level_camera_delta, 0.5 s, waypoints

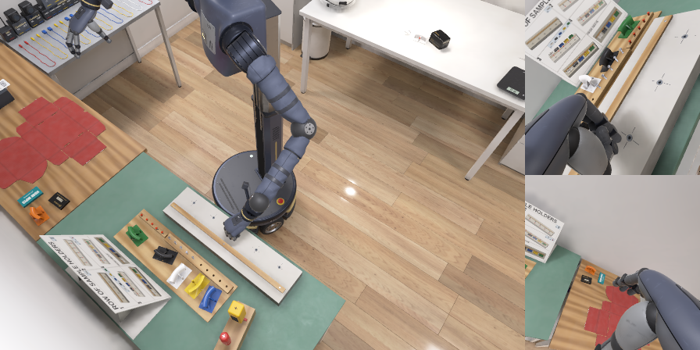R -615 821 1078, 0 100 0, -79 0 -61, 96, tips 15 -12 123, 21 106 124, 4 106 125, -13 107 122, -28 104 102. L -155 1362 625, 0 100 -1, 93 1 36, 0, tips 21 -44 80, 17 -48 124, 6 -44 74, -10 -40 66, -22 -38 60. Base. Camera 1444, -3 84 55, 100 3 0

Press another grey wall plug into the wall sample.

R500500500t500500500 L576499439500500500500t501500500i500500500m500500500r500501500l500500500 B500500500
